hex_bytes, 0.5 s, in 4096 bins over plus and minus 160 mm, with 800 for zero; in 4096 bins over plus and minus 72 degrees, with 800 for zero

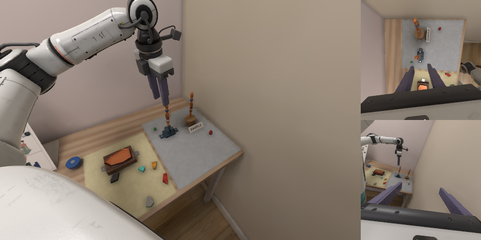R 393 28 -53, -27 34 90, 89 -26 37, 128. L -72 277 419, 5 99 14, 68 7 -73, 45. Base. Head 28 43. Camera 516, 0 68 74, 100 0 0

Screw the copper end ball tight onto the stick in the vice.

8008008008008008000006398E27808298607FFA5E800800800800800
